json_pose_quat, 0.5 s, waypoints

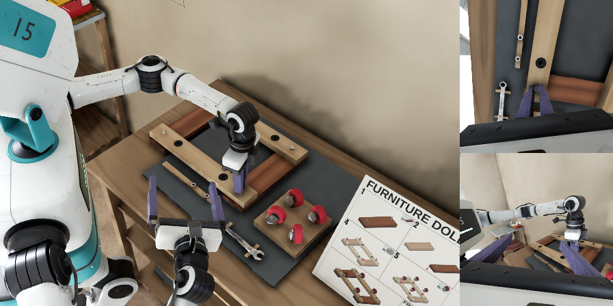R 353 -68 255, 15 99 -7, 94 -16 -29, 128. L 528 35 71, 0 0 -100, 70 71 0, 12. Base. Camera 247 -741 1076, 21 65 -73, 95 -30 1
{"right": {"position": [0.353, -0.068, 0.255], "rotation": [0.517, -0.619, -0.389, -0.445], "gripper": 0.128}, "left": {"position": [0.528, 0.035, 0.071], "rotation": [0.001, -0.378, -0.926, 0.002], "gripper": 0.012}, "base": [0.000, 0.000, 0.000]}

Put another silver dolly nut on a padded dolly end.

{"left": {"position": [0.529, 0.035, 0.071], "rotation": [0.000, -0.369, -0.929, 0.002], "gripper": 0.027}}
